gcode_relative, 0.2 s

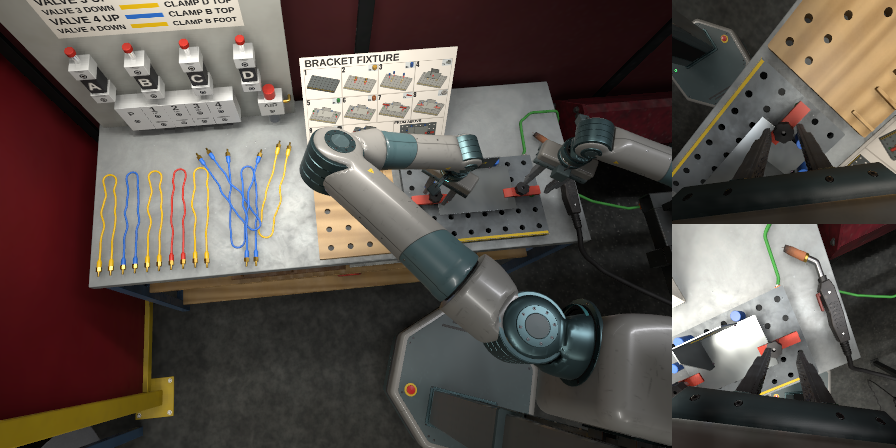R 531 88 117, 1 0 -100, -23 -97 0, 47. L 451 345 74, 0 0 -100, 35 94 0, 47. Base. Camera -40 532 1199, 29 6 -96, 24 -97 2

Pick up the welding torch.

T1 G91 G1 X-2.2 Y-18.6 Z0.6 A0.1 B0.0 C21.3 S46.9
T2 G91 G1 X3.6 Y-5.5 Z22.0 A0.0 B0.0 C6.6 S47.0
